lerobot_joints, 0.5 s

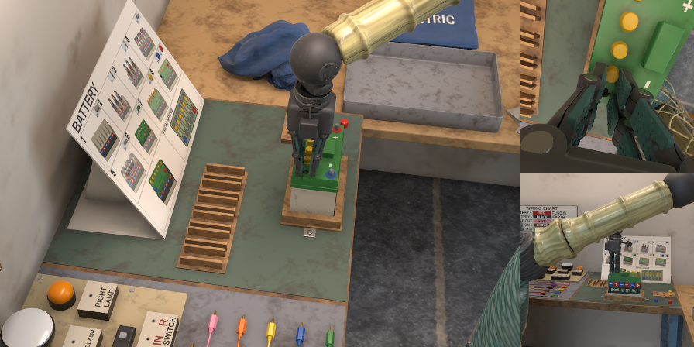R joints 130 50 53 123 -72 -73 -53, 610 -212 143, 0 0 -100, -91 -42 0, 13. Torso joints 605. Camera 124 715 1133, 38 -60 -70, -83 -55 2
{"j1.pos": 129.5, "j2.pos": 50.1, "j3.pos": 52.7, "j4.pos": 122.6, "j5.pos": -71.8, "j6.pos": -73.4, "j7.pos": -53.0, "grip.pos": 11, "t1.pos": 604.6}

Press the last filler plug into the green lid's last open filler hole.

{"j1.pos": 130.3, "j2.pos": 50.1, "j3.pos": 53.0, "j4.pos": 122.5, "j5.pos": -71.0, "j6.pos": -74.0, "j7.pos": -53.3, "grip.pos": 25, "t1.pos": 605.0}
